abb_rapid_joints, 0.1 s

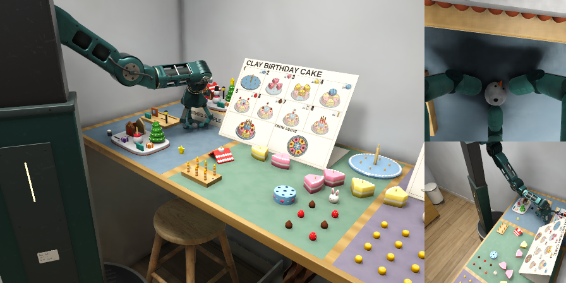R joints 75 43 46 40 -84 96, 281 -496 5, 0 0 -100, -99 -11 0, 35, tips 0 -26 136, 22 13 136, -23 13 136. Torso joints 644. Base. Camera -928 -189 498, 87 -27 -41, -30 -95 0
MoveAbsJ [75.5,43.5,45.7,39.6,-84.4,95.8], vmax, fine, tool0;
g_MoveTo 35.3;
Set_thumb [0.0,-26.0,135.9];
Set_index [22.3,12.9,136.2];
Set_middle [-22.5,13.0,136.4];
Set_torso [643.9];
Set_base [0.0,0.0,0.0];

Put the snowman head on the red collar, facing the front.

MoveAbsJ [75.5,43.5,44.5,39.7,-83.4,95.0], vmax, fine, tool0;
g_MoveTo 35.1;
Set_thumb [0.0,-26.1,136.0];
Set_index [21.7,12.4,136.3];
Set_middle [-22.6,12.9,136.3];
Set_base [0.2,0.0,0.0];
